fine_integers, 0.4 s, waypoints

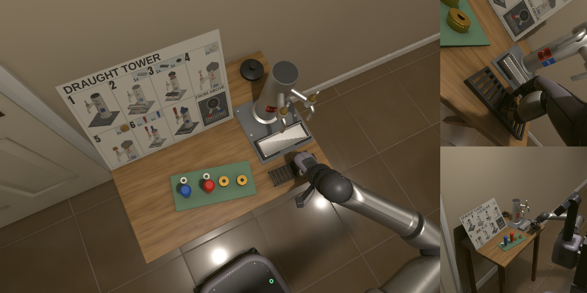R 421 -328 829, -2 -11 -99, 99 -17 0, 10, tips 13 23 104, 13 54 105, 5 37 56, -8 34 50. Base. Camera 404 31 1668, 23 -22 -95, -54 -84 7
42148,-32786,82924,23458,19786,-1260,991,1255,2307,10385,1265,5448,10470,537,3668,5558,-835,3383,5029,0,0,0

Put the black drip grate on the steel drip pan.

42238,-32831,83962,23459,19785,-1259,0,1357,3646,10004,1444,4284,10105,540,3768,5235,-834,3487,4732,-13,-9,-3
